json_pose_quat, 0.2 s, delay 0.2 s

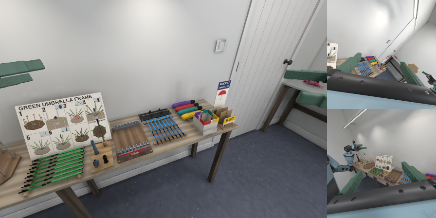R 431 -234 540, 31 95 -7, 95 -31 4, 110. L 409 372 547, 91 -41 -6, -35 -84 42, 110. Base. Head 7 34. Camera 124 13 661, 82 10 -56, 13 -99 0
{"right": {"position": [0.431, -0.234, 0.540], "rotation": [0.389, -0.584, -0.440, -0.561], "gripper": 0.110}, "left": {"position": [0.409, 0.372, 0.547], "rotation": [0.282, 0.729, 0.004, 0.624], "gripper": 0.110}, "base": [0.000, 0.000, 0.000], "head": [0.126, 0.594]}

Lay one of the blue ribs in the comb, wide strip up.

{"right": {"position": [0.435, -0.236, 0.539], "rotation": [0.390, -0.584, -0.439, -0.560]}, "left": {"position": [0.413, 0.371, 0.547], "rotation": [0.281, 0.730, 0.004, 0.623]}, "base": [0.056, -0.025, 0.059]}
